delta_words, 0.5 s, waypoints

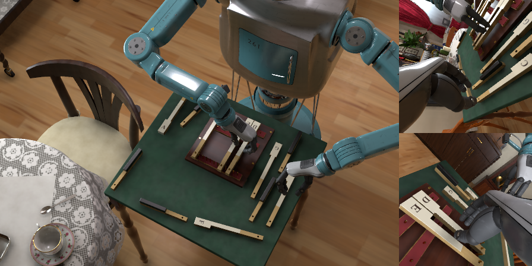R 71 1545 817, -4 100 -4, 87 2 -50, 22, tips 14 27 125, 21 64 125, 4 64 125. L 207 1498 639, -19 91 -37, 96 10 -25, 21, tips 15 -29 124, 21 -65 125, 4 -65 125. Base. Camera 2406, -4 87 49, 100 4 0

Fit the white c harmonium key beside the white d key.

R left 73 up 34 away 18 tipnear 5 cw 4 tipleft 2 close 1t502502499i500502500m500501500 L left 14 down 45 away 22 tipnear 2 cw 14 tipright 4 open 1t500501500i500500500m500500500 B500501500
